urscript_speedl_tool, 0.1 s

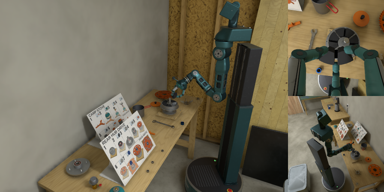R 250 764 1671, -48 85 22, 72 23 66, 43, tips 0 -29 150, 26 15 151, -27 15 151. Base. Camera 996, -1 42 91, 100 2 0

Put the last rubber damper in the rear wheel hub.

speedl(in_tool([-0.026, 0.081, 0.025, -0.38, -0.57, 0.17]), a=5)
rq_move(206)
set_thumb([0.000, 0.000, 0.000])
set_index([0.000, 0.000, 0.000])
set_middle([0.000, 0.000, 0.000])
set_base([0.000, 0.000, 0.00])
